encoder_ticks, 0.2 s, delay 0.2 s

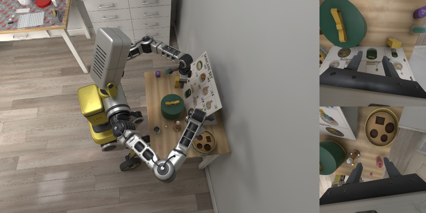R joints 123 68 -113 109 -76 93 31, 399 -321 192, 0 0 -100, 14 -99 0, 62. L joints 95 9 -81 73 91 -101 38, 484 3 191, 0 0 -100, 46 89 0, 58. Torso joints 324. Base. Camera 108 -594 1200, 16 43 -89, 93 -36 -1
3444,2816,760,3290,1183,3103,2405,62,3124,2150,1131,2883,3087,896,2477,58,324,0,0,2048

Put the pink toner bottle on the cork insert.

3445,2818,760,3292,1182,3104,2405,62,3124,2150,1131,2884,3087,896,2475,58,324,0,0,1925
